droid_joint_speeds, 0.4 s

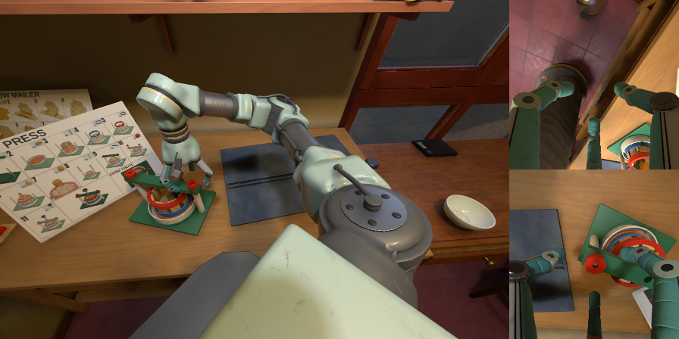R joints 76 43 -62 115 -147 142 172, 447 -212 175, 0 1 -100, 93 37 1, 80, tips 0 -49 146, 42 22 147, -41 25 146. L joints 96 54 -83 106 -128 125 19, 473 295 218, 0 0 -100, 98 18 0, 60, tips 0 38 147, 33 -19 147, -33 -19 146. Torso joints 370. Base. Head -49 46. Camera 79 -61 586, 45 -53 -72, -76 -65 0

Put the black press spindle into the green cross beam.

[0.16, 0.44, -0.02, 0.25, 0.35, -0.07, -0.76, 0.43, 0.000, 0.005, 0.001, -0.003, -0.002, 0.000, 0.000, 0.000, 0.000, 0.00, 0.00, 0.00, 0.00, 0.00, 0.00, 0.00, 0.58, 0.000, 0.000, 0.000, 0.000, 0.000, 0.000, 0.000, 0.000, 0.000, 0.000, 0.000, 0.000, 0.000, 0.00, 0.00]
